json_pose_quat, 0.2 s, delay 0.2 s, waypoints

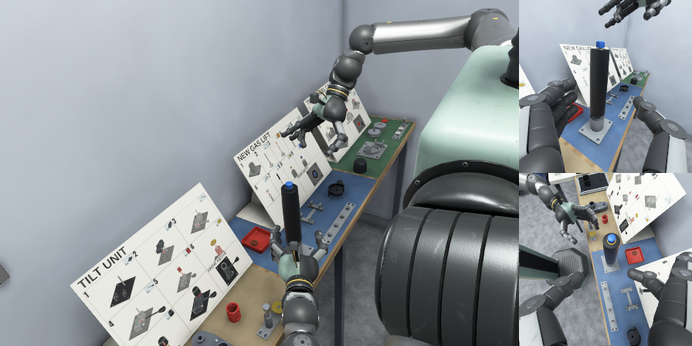R 474 -275 344, 11 64 -76, 99 -16 1, 62, tips 0 -40 137, 23 100 131, 0 39 139, -23 103 129. L 431 -88 196, 51 -86 0, -86 -51 -1, 84, tips 0 52 145, 23 -50 147, 0 -50 147, -23 -50 146. Base. Camera 71 464 828, 53 -65 -54, -81 -57 -12
{"right": {"position": [0.474, -0.275, 0.344], "rotation": [0.221, -0.714, -0.610, -0.264], "gripper": 0.062, "thumb": [0.000, -0.040, 0.137], "index": [0.023, 0.100, 0.131], "middle": [0.000, 0.039, 0.139], "ring": [-0.023, 0.103, 0.129]}, "left": {"position": [0.431, -0.088, 0.196], "rotation": [0.347, 0.614, -0.350, 0.616], "gripper": 0.084, "thumb": [0.000, 0.052, 0.145], "index": [0.023, -0.050, 0.147], "middle": [0.000, -0.050, 0.147], "ring": [-0.023, -0.050, 0.146]}, "base": [0.000, 0.000, 0.000]}

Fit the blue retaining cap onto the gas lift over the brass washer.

{"right": {"position": [0.474, -0.276, 0.344], "rotation": [0.216, -0.716, -0.611, -0.260], "gripper": 0.061, "thumb": [0.000, -0.040, 0.136], "index": [0.023, 0.104, 0.128]}, "left": {"position": [0.421, -0.081, 0.196], "rotation": [0.348, 0.613, -0.350, 0.617], "gripper": 0.089, "thumb": [0.000, 0.054, 0.145], "index": [0.023, -0.053, 0.147], "middle": [0.000, -0.052, 0.147], "ring": [-0.023, -0.053, 0.146]}}
